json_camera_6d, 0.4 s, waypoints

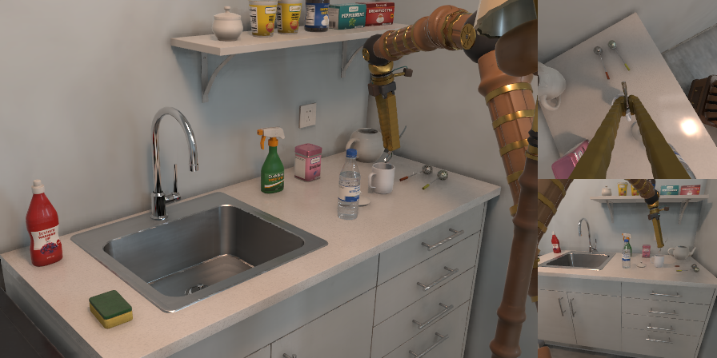R 401 -118 1951, 22 85 48, 38 38 -85, 4. Camera 924, 1 -94 -35
{"arm": {"position": [0.401, -0.118, 1.951], "rotation": [0.901, -0.364, 0.237, 0.376, 0.378, -0.846], "gripper": 0.004}}

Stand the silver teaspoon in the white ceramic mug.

{"arm": {"position": [0.391, -0.125, 1.977], "rotation": [0.822, -0.513, 0.249, 0.452, 0.319, -0.833], "gripper": 0.000}}
